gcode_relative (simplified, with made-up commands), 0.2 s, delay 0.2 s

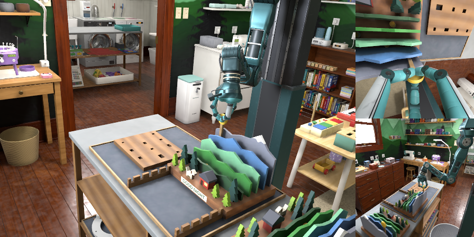R 372 123 209, -5 -23 -97, -46 -86 23, 3, tips 0 -6 148, 6 4 148, -14 8 152. Base. Camera 1149 875 645, -56 -74 -39, -81 58 6

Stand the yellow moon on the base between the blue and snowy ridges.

G91 G1 X0.0 Y0.0 Z0.0 A0.0 B0.0 C0.0 S31.7
M100 (thumb) 0.0 -16.4 4.7
M100 (index) 18.4 10.7 7.8
M100 (middle) -18.9 10.7 8.4
